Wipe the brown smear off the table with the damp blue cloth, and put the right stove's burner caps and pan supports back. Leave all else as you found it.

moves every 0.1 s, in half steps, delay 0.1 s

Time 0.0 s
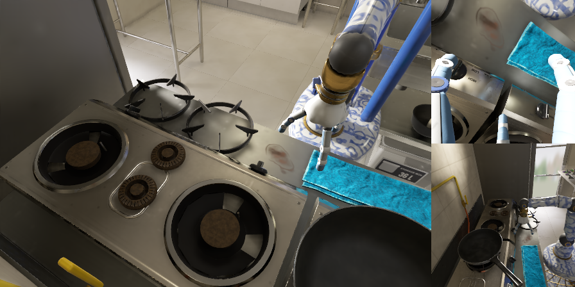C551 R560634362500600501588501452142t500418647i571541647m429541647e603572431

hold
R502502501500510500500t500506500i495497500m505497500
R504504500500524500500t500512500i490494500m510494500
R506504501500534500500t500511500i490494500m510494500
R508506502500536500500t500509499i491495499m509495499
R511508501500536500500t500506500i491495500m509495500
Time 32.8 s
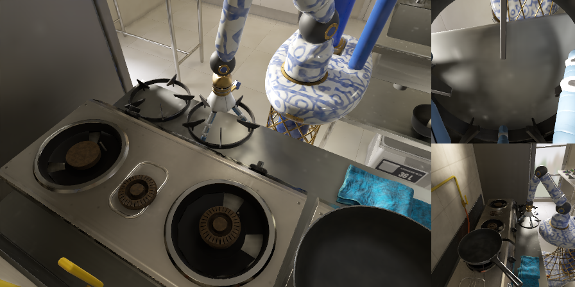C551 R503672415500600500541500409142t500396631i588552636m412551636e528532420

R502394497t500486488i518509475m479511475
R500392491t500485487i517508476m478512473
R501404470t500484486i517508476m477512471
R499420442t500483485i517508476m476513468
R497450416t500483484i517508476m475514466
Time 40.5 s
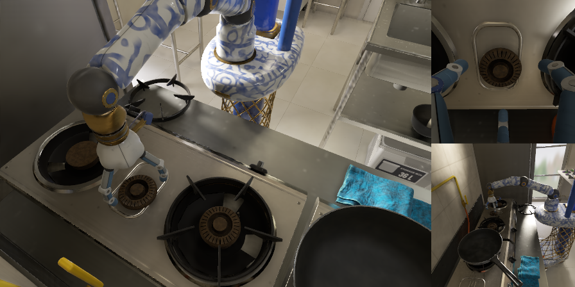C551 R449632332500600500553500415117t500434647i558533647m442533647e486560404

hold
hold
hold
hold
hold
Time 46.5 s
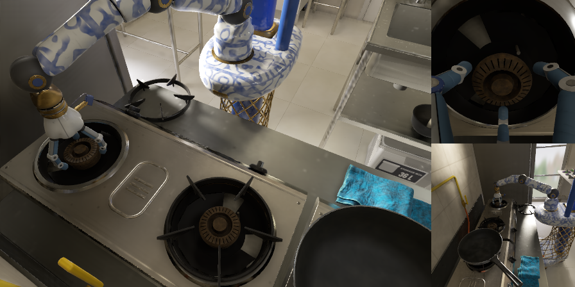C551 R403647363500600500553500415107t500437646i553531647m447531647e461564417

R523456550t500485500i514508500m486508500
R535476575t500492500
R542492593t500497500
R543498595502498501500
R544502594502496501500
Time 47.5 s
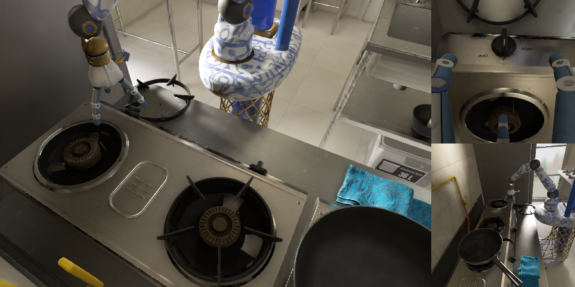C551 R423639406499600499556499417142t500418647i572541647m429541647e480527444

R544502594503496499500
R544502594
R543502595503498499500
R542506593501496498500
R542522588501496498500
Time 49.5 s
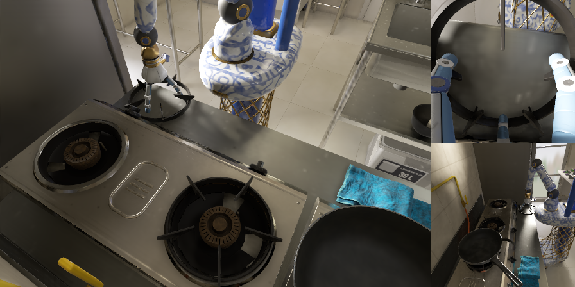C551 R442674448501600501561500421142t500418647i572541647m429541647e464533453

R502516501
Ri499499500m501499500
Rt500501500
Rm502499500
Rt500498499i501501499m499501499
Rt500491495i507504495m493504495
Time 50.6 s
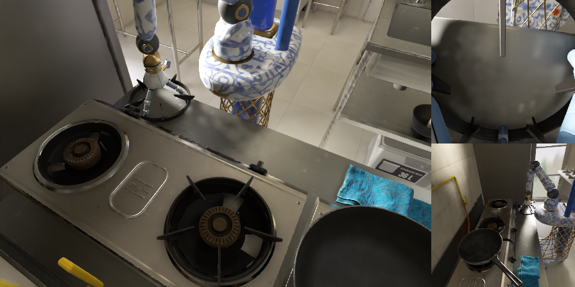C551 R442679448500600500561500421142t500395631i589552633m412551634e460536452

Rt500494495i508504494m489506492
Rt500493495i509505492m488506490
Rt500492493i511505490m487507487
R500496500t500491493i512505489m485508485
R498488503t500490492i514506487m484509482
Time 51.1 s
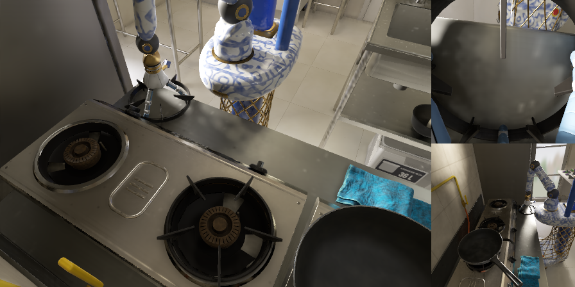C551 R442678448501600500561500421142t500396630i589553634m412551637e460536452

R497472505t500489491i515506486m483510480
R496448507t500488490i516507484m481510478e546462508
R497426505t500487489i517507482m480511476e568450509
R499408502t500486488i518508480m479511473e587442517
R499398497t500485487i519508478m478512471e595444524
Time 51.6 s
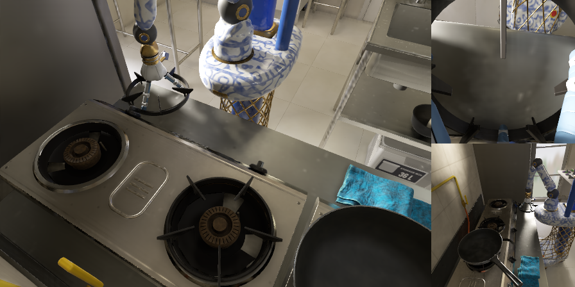C551 R442668450500600500561500421142t500396630i588552636m412551637e469529454

R497392494500498500500i521509476m478512471e595452531
R491400479t500484486i522509474m480512472
R478420453t500484485i522510472m481511474
R468444427t500484485i523511470m482510475
R459472410t500483485i522511471m482510475
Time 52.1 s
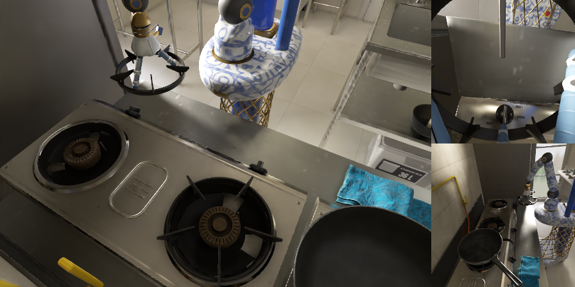C551 R439643445500600500561500421142t500395630i589551636m413550637e490518461

R458492403498500499500t500483484i521510472m482510475
R457498402i519510473m482510474
R458498403i518510475m482511475
R458498403t500483483i516510476m482511474
R458500400i516510476m482511474
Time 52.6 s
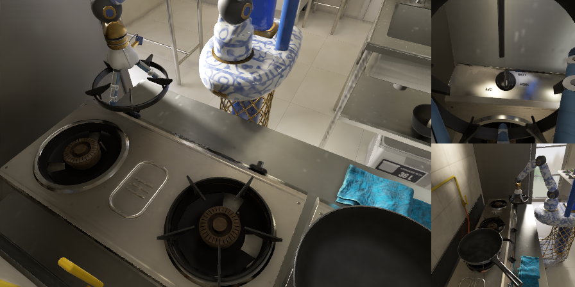C551 R428639419501600501561500421142t500394629i590550636m414550638e482524449

R457500402t500482483i516510476m482511474
R458500403i516510476m482511474
R458498403t500482482i516510476m482511474
R457498402t500482482i516511476m482512474
R458500403t500481481i516511476m482512474
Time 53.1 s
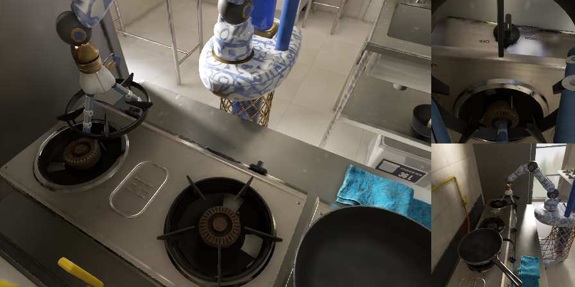C551 R417639393501600501561500421142t500393629i589549637m413549638e473536434

R457500405i516511476m483512474e472570445
R458500403i516511475m483513474
R461506414t500481480i516512475m483513474
R472516440i515511476m483513475
R484520468i515511476m483512474
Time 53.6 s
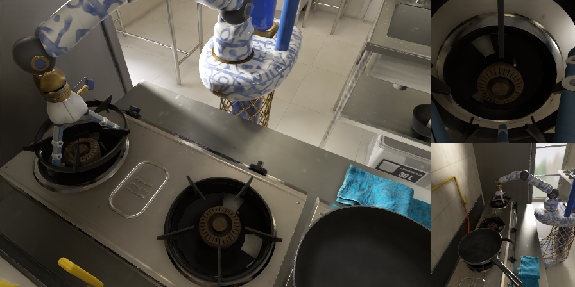C551 R406640367501600501561500421142t500394630i589550636m413549638e464557419

R494512487i515511476m483512475
Ri515511476m483512475
R499496502i515511476m483512475
Rt500480480i515511476m483512475
Ri515511476m484512475
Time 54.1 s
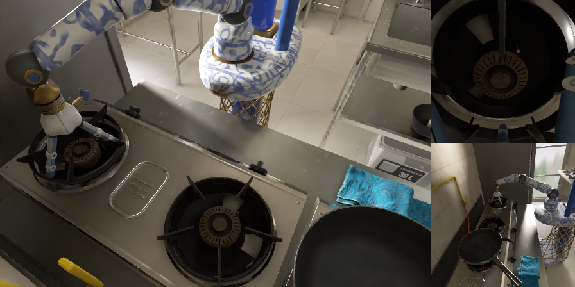C551 R404644363500600500561500421142t500395630i589551636m413550638e462563417

R499500502i516511476m484512475
R495510504i516511476m484512475
R495520504i515510476m484512475
R496522502i515510476m484512475
R499516502i515510476m484512475
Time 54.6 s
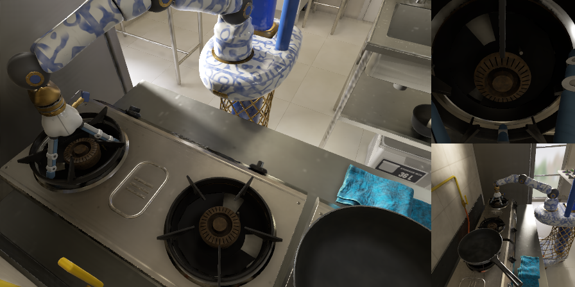C551 R403647363500600500561500421142t500395630i589551636m413550638e461565417

Ri515510476m483512475
R502498501i515510476m483512475
Ri515510476m483512475
Rt500480480i515510476m483512475
Ri515510476m483512475
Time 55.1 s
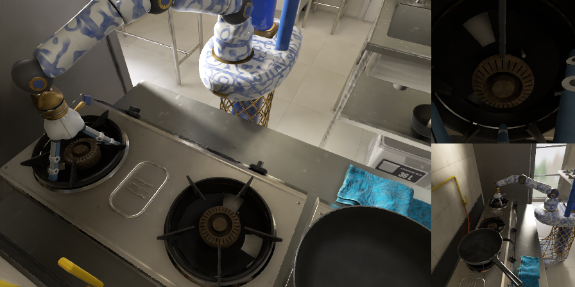C551 R403649363500600500561500421142t500395630i589551636m413550638e461565417

Rt500498500i506504490m493505489
R500496500t500509508i498499498m500500497
Rt500512510i496497500m503498499
R500496500t500514510i495496501
Rt500506504i496497502m503498501
Rt500504503i495497504m505497504
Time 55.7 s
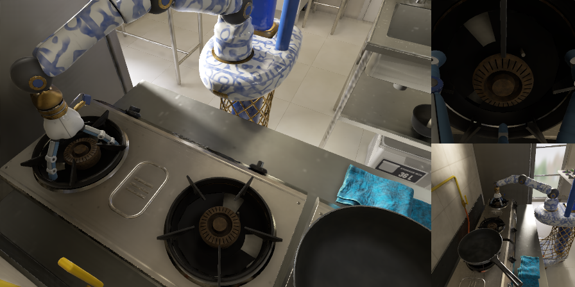C551 R403648363500600500561500421142t500408641i584548637m416549637e461565417

R502498501t500503502i497498503m504498503
R500494500i496498503m504497503
R500482500i496498503m504498503
R499468502i496498503m503498503
R502446501m503498503
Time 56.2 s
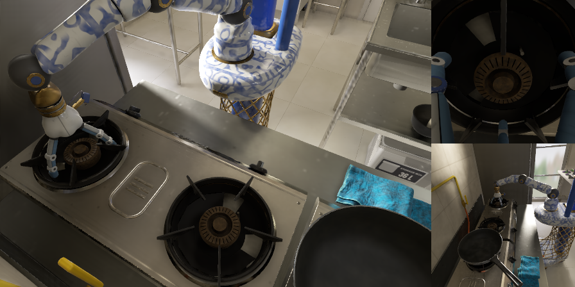C551 R403645363500600500561500421142t500412643i579545641m421545641e461564417

R502422501t500507503i490494505m509494505
R512412507t500499500i499500501m501499501
R534422521t500499500i501500500
R558442535
R576458545
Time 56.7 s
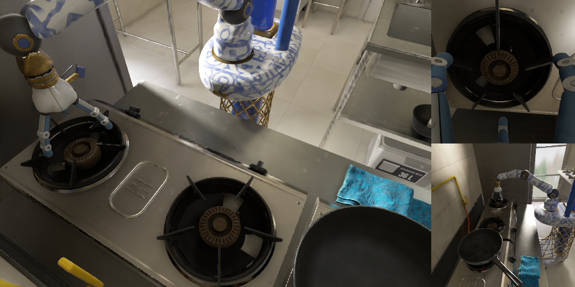C551 R408626366500600500561500421142t500412644i575544644m424543644e465554421

R584470547
R585476548
R585476548
R586476551
R584476550
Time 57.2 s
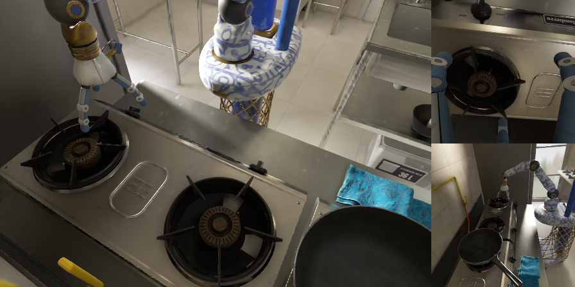C551 R433617381499600499561500421142t500412644i576544643m424544644e486527437

R584476547
R575478542
R559482534
R538490522
R517496510
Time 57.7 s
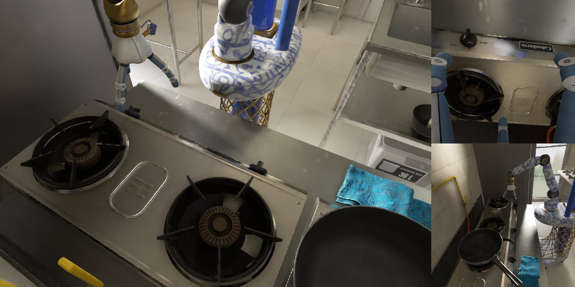C551 R449612390499600499561500421142t500412644i576544643m424544644e496519449

hold
hold
hold
hold
hold
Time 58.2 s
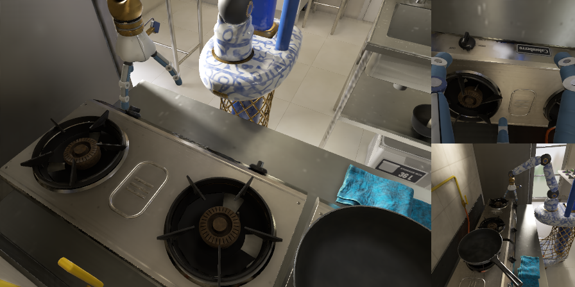C551 R451612391500600500561500421142t500412644i576544643m424544644e498519450

hold
hold
hold
hold
hold
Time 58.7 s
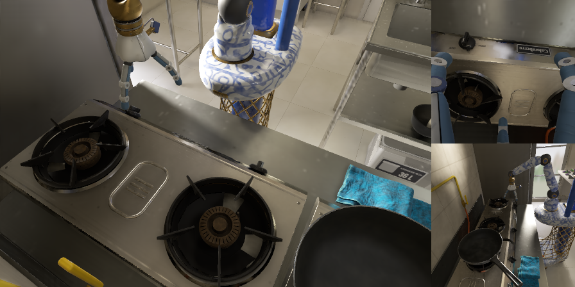C551 R451612391500600500561500421142t500412644i576544643m424544644e497519450

done
